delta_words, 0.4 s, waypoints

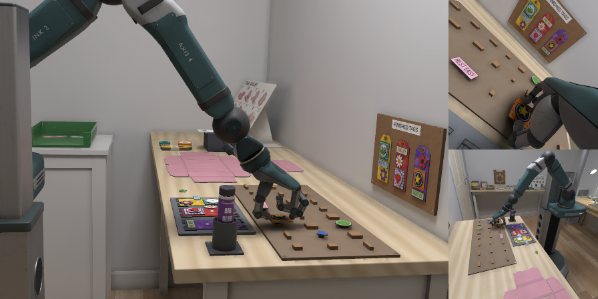R 130 330 1034, 0 100 0, 99 0 14, 25, tips 16 20 106, 16 76 108, 6 44 66. Base. Camera 343, 1 17 99, 100 -4 0

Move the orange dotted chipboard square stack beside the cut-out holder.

R down 8 tipaway 0 close 2t500501500i500499500m500500500 B500500500
